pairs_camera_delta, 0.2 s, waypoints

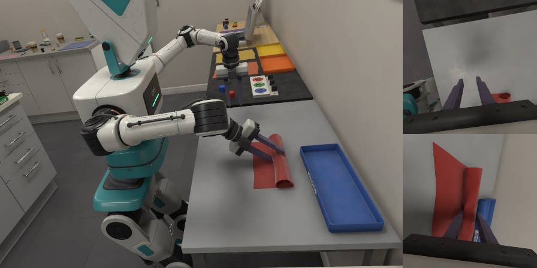R 275 77 1038, 87 45 19, 48 -72 -51, 40. L 147 -139 1238, 15 85 51, 98 -8 -16, 38. Base. Camera 672, -15 -85 -51

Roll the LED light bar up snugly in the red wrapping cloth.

R: position x=-10 y=+0 z=+0 rotation rx=+0.5 ry=-4.4 rz=+7.2 grip=+4 | base forward=+0 left=+0 turn_left=+0.0
